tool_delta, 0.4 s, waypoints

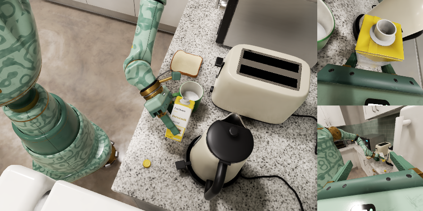R -366 400 65, 73 7 68, 68 -9 -73, 110. L 65 725 299, 57 55 -60, -25 -58 -77, 56. Camera 816, 1 89 45, 100 -1 0

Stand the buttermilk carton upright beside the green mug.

R500500500 L493497506511501524495
